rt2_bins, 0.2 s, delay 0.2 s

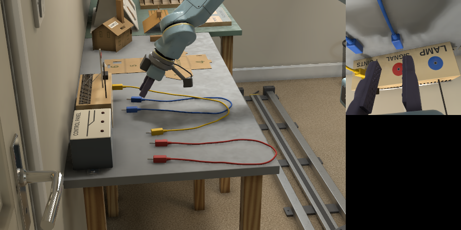R 749 -58 63, 50 -3 -87, 5 100 0, 30. Camera 788 1382 651, -7 -91 -42, -100 9 -2

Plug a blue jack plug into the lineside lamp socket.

0 128 128 128 128 128 128 148
